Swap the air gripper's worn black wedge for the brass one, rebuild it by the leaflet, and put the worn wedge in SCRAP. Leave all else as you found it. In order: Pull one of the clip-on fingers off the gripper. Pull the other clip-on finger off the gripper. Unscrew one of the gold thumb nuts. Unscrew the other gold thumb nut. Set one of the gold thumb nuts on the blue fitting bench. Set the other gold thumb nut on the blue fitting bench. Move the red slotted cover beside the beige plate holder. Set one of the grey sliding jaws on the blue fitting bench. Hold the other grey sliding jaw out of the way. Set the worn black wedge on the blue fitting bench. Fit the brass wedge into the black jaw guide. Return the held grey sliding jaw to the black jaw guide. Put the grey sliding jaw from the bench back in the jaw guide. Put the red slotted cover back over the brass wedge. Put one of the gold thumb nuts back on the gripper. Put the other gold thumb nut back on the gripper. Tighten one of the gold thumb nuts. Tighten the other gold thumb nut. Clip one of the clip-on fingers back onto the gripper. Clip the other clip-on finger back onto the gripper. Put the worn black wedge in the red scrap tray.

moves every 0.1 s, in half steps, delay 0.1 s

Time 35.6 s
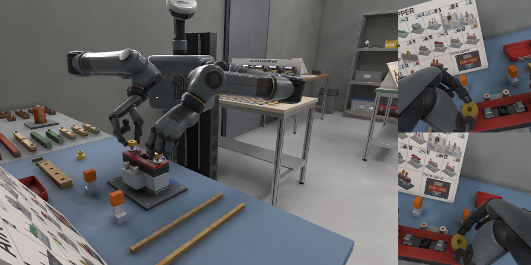C518 R450563426524593472417505445009t516529623i525565624m506544565r487541557e386512504 L474562402470593523551495586009t515471623i525436625m506456565r487459557e575530465

R498478500 L502476500
R496478502 L502478490500498500500
R490484502500502498500 L503484480
R482492501 L503494476500498500500
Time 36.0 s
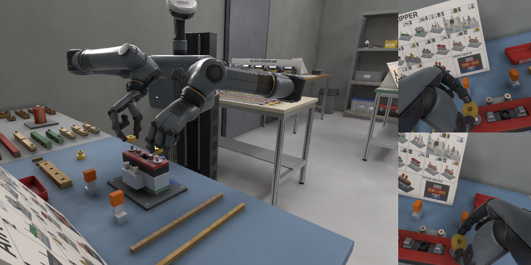C518 R449559426525593472416506446010t516529623i525565624m506545564r487542557e385510505 L475558400470593523550495587009t516471623i525436625m506455564r487458557e574529463

R472496501498502498500 L503500474
R468500503 L503508468500498500500
R466506505500502500500 L504516460500496500500
R460526506500504498500 L505518466
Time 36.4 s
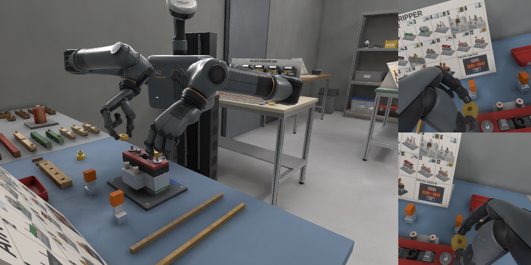C518 R443559427525592471416506447010t516529623i525565624m506545564r487542557e381510508 L476559392470593522548495587009t516471623i525436625m506455564r487458557e570532461

R454546504500506498500 L505522476500498500500
R452566504 L505540476498496498500
R454578504498504498500 L505562466
R456586506498504498500 L504582458500496500500
